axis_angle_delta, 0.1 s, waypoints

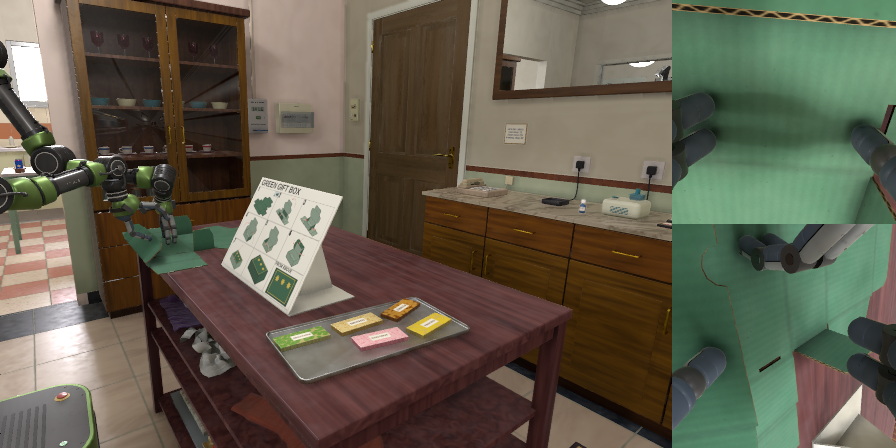R 492 -43 87, 73 2 -68, 68 2 73, 71, tips 0 -44 146, 12 45 147, -12 45 147. L 547 65 20, 4 -1 -100, -3 100 -1, 80, tips 0 49 146, 12 -48 147, -12 -48 147. Base. Camera 252 -1503 431, 54 81 -24, 84 -55 1

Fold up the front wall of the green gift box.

right position: 0.4 0.1 -0.3; rotation: 0.11 -0.98 -0.15 0.9; gripper: 7.4; thumb: 0.0 -0.3 0.0; index: 0.0 0.0 0.0; middle: 0.0 0.0 0.0
left position: -0.3 0.1 -1.1; rotation: 0.94 0.13 -0.30 1.1; gripper: 8.4; thumb: 0.0 0.2 0.0; index: 0.0 -0.5 0.0; middle: 0.0 0.0 0.0
base: 0.0 0.0 0.0
